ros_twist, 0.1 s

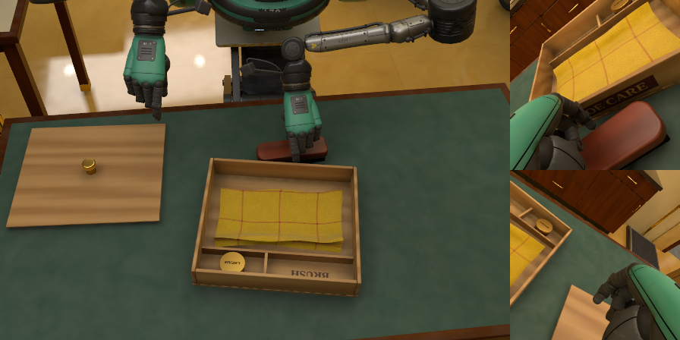R 478 -246 203, 1 0 -100, 99 -12 1, 34, tips 15 13 125, 15 80 125, 6 43 74, -10 40 66, -21 39 59. L 462 27 34, 1 2 -100, -100 -10 -1, 43, tips 15 -7 124, 15 -86 126, 6 -43 74, -10 -40 66, -22 -40 59. Base. Camera 1313 -103 1008, -63 3 -78, 5 100 0

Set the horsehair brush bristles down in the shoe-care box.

right_twist: {linear: {x: 0.000, y: 0.000, z: 0.000}, angular: {x: 0.00, y: 0.00, z: 0.00}}
right_gripper: {position: 0.033}
right_thumb: {thumb_x: 0.000, thumb_y: 0.000, thumb_z: 0.000}
right_index: {index_x: 0.000, index_y: 0.000, index_z: 0.000}
right_middle: {middle_x: 0.000, middle_y: 0.000, middle_z: 0.000}
right_ring: {ring_x: 0.000, ring_y: 0.000, ring_z: 0.000}
right_little: {little_x: 0.000, little_y: 0.000, little_z: 0.000}
left_twist: {linear: {x: 0.000, y: 0.000, z: 0.000}, angular: {x: 0.00, y: 0.00, z: 0.00}}
left_gripper: {position: 0.042}
left_thumb: {thumb_x: 0.000, thumb_y: 0.000, thumb_z: 0.000}
left_index: {index_x: 0.000, index_y: 0.000, index_z: 0.000}
left_middle: {middle_x: 0.000, middle_y: 0.000, middle_z: 0.000}
left_ring: {ring_x: 0.000, ring_y: 0.000, ring_z: 0.000}
left_little: {little_x: 0.000, little_y: 0.000, little_z: 0.000}
cmd_vel: {linear: {x: 0.000, y: 0.000}, angular: {z: 0.00}}
